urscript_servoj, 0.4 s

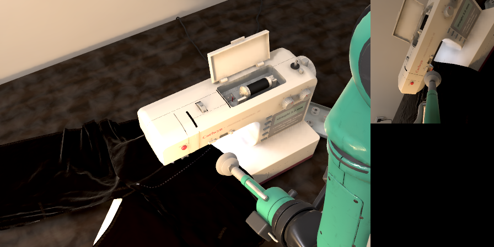R joints 88 57 45 90 2 -78 -119, 67 -489 180, 0 -90 -43, -50 37 -78, 40. Torso joints 895. Camera 292 -200 774, -27 -54 -79, -87 49 -3
servoj([1.5351, 1.0026, 0.7894, 1.5751, 0.0384, -1.3549, -2.0832])
rq_move(0)
set_torso([0.895])

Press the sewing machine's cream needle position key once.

servoj([1.5202, 0.8870, 0.8919, 1.7495, 0.0509, -1.5194, -2.0710])
